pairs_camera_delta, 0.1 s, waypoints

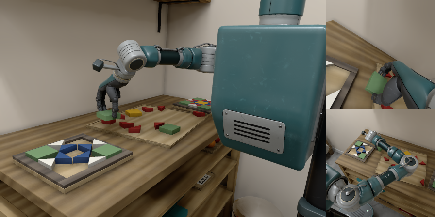R -186 9 836, -6 96 28, -69 -24 68, 57, tips 15 11 124, 24 82 125, 7 82 125, -10 41 61, -22 40 55. Base. Camera 330, 5 -96 -26

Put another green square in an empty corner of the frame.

position x=-59 y=+35 z=-76 rotation rx=+0.2 ry=-5.9 rz=-1.1 grip=-14 thumb thumb_x=+1 thumb_y=+5 thumb_z=+0 index index_x=+0 index_y=-2 index_z=+0 middle middle_x=+0 middle_y=-2 middle_z=+0 ring ring_x=+1 ring_y=-1 ring_z=+0 little little_x=+0 little_y=+0 little_z=+0 | base forward=+0 left=+0 turn_left=+0.0
